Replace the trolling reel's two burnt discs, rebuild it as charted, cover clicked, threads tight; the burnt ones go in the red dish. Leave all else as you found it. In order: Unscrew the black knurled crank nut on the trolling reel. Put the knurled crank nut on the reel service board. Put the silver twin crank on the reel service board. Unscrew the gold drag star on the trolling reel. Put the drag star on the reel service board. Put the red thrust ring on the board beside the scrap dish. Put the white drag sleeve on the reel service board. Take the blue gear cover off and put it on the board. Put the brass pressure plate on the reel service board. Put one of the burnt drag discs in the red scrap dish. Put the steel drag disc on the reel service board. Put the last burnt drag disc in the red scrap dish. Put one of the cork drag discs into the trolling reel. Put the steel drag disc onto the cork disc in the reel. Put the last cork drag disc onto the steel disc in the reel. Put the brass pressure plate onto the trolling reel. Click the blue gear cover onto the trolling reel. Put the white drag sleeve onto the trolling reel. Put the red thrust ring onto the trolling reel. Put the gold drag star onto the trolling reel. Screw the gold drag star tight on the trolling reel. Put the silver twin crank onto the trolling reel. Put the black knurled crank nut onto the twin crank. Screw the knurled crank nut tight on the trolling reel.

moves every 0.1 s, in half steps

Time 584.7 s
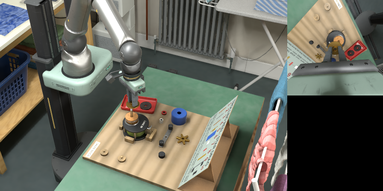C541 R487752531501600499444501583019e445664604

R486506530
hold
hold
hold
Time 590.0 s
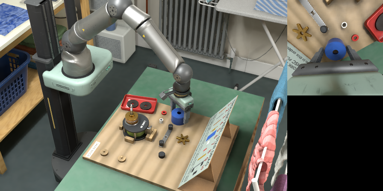C541 R536789549500600500444500583077e476684598

hold
hold
hold
hold
R500500500500500500480
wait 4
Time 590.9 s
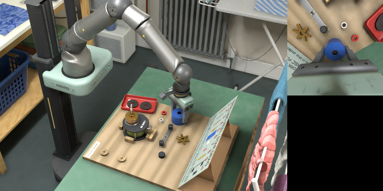C541 R536789549500600500444500583064e476684598

hold
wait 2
R500486500500500500504
R498464500
R484440496
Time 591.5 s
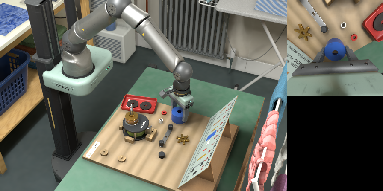C541 R536785549500600500444500583064e475683599

R461424487
R440418480
R426422478
R420430478
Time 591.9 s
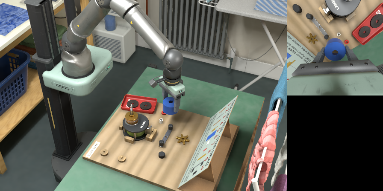C541 R524768545500600500444500583064e464673602

R419436475
R415442475
R413444475
R409448474
